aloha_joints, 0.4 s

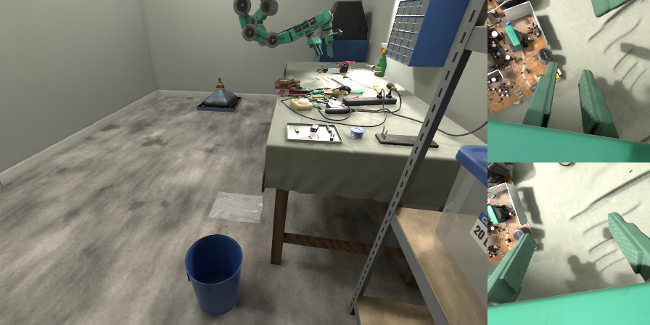R joints -28 18 43 55 135 122 -32, 564 56 875, 28 9 -96, 31 -95 0, 95. L joints -6 -52 77 86 34 -87 14, 477 149 857, 58 -20 -79, -32 -95 0, 28. Torso joints 199. Base. Camera 859 -1897 1118, -39 76 -52, 89 45 -1
[-0.113, -0.914, 1.341, 1.503, 0.587, -1.523, 0.236, 0.27, -0.497, 0.307, 0.744, 0.962, 2.359, 2.126, -0.567, 0.92, 0.199, 0.000, 0.000, 0.000]

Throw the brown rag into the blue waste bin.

[-0.116, -0.915, 1.341, 1.503, 0.587, -1.523, 0.239, 0.26, -0.496, 0.302, 0.747, 0.964, 2.356, 2.130, -0.570, 1.00, 0.199, -0.001, -0.002, -0.003]
